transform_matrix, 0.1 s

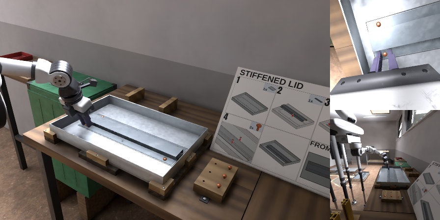R 589 222 37, 34 7 -94, 21 -98 0, 17. Base. Camera 188 -538 540, 65 60 -47, 70 -72 5
matrix: 0.917 0.214 0.337 0.589 0.201 -0.977 0.074 0.222 0.345 0.000 -0.939 0.037; gripper: 0.017
base: 0.000 0.000 0.000

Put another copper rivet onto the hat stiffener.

matrix: 0.917 0.215 0.336 0.590 0.203 -0.977 0.072 0.222 0.344 0.002 -0.939 0.037; gripper: 0.025
